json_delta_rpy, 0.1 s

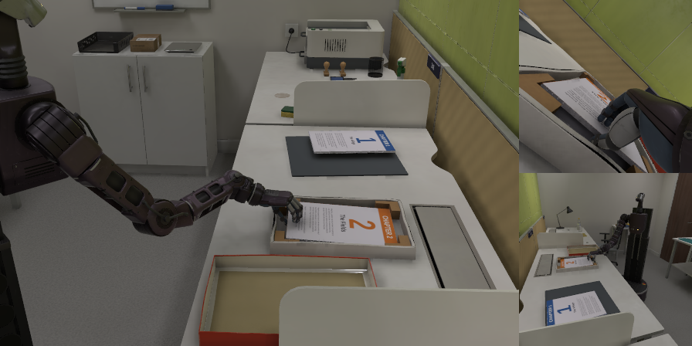R 648 -278 37, 36 -33 -88, 64 -60 48, 23, tips 12 16 106, 18 51 106, 3 52 105, -10 48 101, -23 46 92. Base. Camera -301 -1257 812, 58 69 -42, 76 -65 -1

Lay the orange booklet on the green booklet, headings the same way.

{"arm": {"position": {"x": -0.2, "y": 0.6, "z": 0.7}, "rotation": {"roll": 0.5, "pitch": 0.2, "yaw": -0.4}, "grip": 0.42, "thumb": {"thumb_x": 0.1, "thumb_y": -3.7, "thumb_z": -0.4}, "index": {"index_x": 0.3, "index_y": 6.2, "index_z": -0.5}, "middle": {"middle_x": 0.0, "middle_y": 4.4, "middle_z": 0.3}, "ring": {"ring_x": 0.0, "ring_y": 3.7, "ring_z": 0.0}, "little": {"little_x": -0.5, "little_y": 6.2, "little_z": 0.0}}}
